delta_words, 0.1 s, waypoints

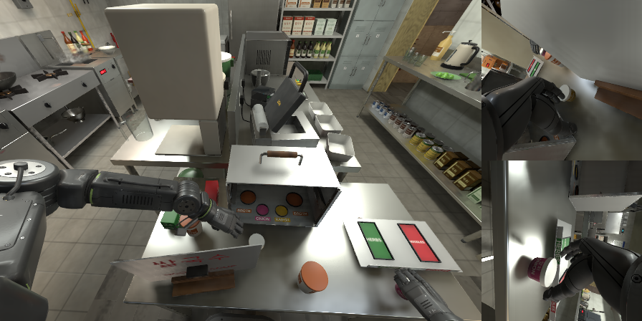R 493 611 93, 63 71 31, -45 1 90, 70, tips 13 -2 104, 18 80 105, 3 80 105, -11 81 102, -23 81 89. L -46 560 244, 3 99 17, -95 -2 30, 50, tips 12 -8 105, 18 -70 106, 3 -70 106, -11 -70 102, -23 -72 92. Base. Camera 671, 0 70 72, 100 0 0

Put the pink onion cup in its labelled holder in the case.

R right 10 down 20 away 5 tipaway 0 close 1t500500500i500500500m500500500r500500500l500499500 L down 1 tipaway 0 open 1t500499500i500500500m500500500r500499500l500500500 B500500500
